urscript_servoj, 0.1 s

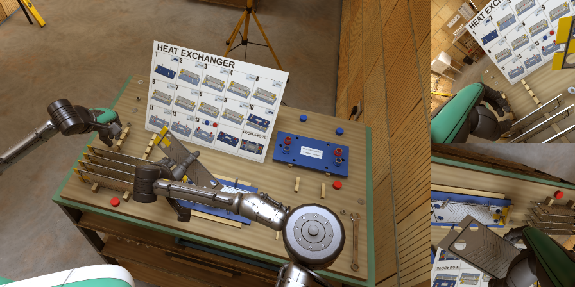R joints 111 18 -103 108 59 -79 -51, 522 2 184, 91 -34 -25, -8 44 -89, 65, tips 15 7 124, 23 89 125, 6 85 125, -10 41 59, -21 40 54. L joints 66 54 -48 107 55 -86 41, 545 238 167, -4 0 -100, -100 -1 4, 10, tips 15 -34 125, 24 -60 125, 6 -59 126, -10 -41 63, -22 -39 58. Torso joints 282. Base. Camera 85 -162 907, 58 13 -81, 26 -97 4
servoj([1.9326, 0.3171, -1.8017, 1.8783, 1.0260, -1.3804, -0.8838]) # right
rq_move(83) # right
set_thumb([0.015, 0.007, 0.124]) # right
set_index([0.023, 0.089, 0.125]) # right
set_middle([0.006, 0.085, 0.125]) # right
set_ring([-0.010, 0.041, 0.059]) # right
set_little([-0.021, 0.040, 0.054]) # right
servoj([1.1520, 0.9472, -0.8293, 1.8708, 0.9545, -1.5024, 0.7162]) # left
rq_move(228) # left
set_thumb([0.015, -0.034, 0.125]) # left
set_index([0.024, -0.060, 0.125]) # left
set_middle([0.006, -0.059, 0.126]) # left
set_ring([-0.010, -0.041, 0.063]) # left
set_little([-0.022, -0.039, 0.058]) # left
set_torso([0.282])
set_base([0.000, 0.000, 0.0000])

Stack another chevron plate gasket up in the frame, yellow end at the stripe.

servoj([1.8855, 0.3572, -1.7088, 1.8702, 1.0257, -1.4735, -0.4707]) # right
rq_move(122) # right
set_thumb([0.015, 0.011, 0.124]) # right
set_index([0.023, 0.085, 0.126]) # right
set_middle([0.006, 0.084, 0.125]) # right
set_ring([-0.010, 0.041, 0.060]) # right
servoj([1.0564, 1.0334, -0.8271, 1.9152, 0.9299, -1.3836, 0.7188]) # left
rq_move(229) # left
set_index([0.024, -0.059, 0.125]) # left
set_ring([-0.010, -0.041, 0.065]) # left
set_little([-0.021, -0.039, 0.060]) # left
set_torso([0.284])
set_base([0.000, 0.000, -0.0001])
